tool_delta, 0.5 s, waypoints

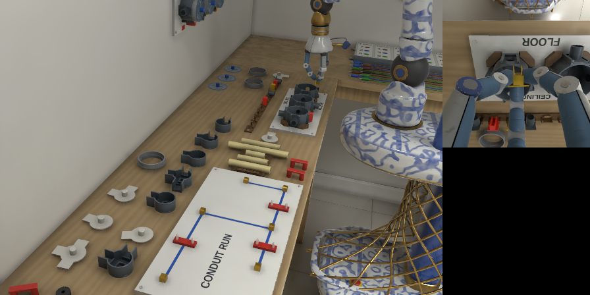R 366 556 1543, 8 100 -4, -74 3 -68, 6, tips 0 -10 147, 12 8 146, -7 5 146. Base. Camera 655, 2 49 87, 100 -5 0

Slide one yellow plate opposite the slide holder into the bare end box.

R500488513501501500497t501517490i481484486m517489488 B500500500
